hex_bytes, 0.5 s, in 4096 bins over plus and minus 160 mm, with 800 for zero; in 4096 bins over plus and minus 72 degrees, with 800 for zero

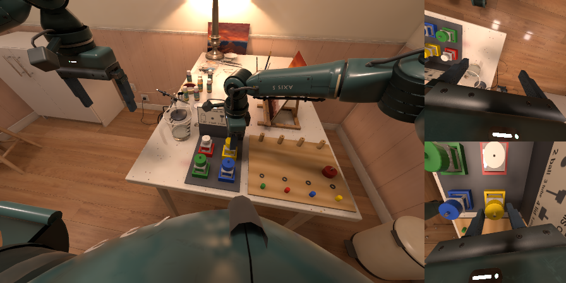R 68 405 372, 0 100 0, -5 0 100, 48. L -252 222 327, 0 100 0, -99 0 16, 110. Base. Camera 493, 0 74 67, 100 0 0

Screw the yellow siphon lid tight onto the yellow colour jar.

7FF8037FD7F97FC3EE8FF800800800800800800000800800800
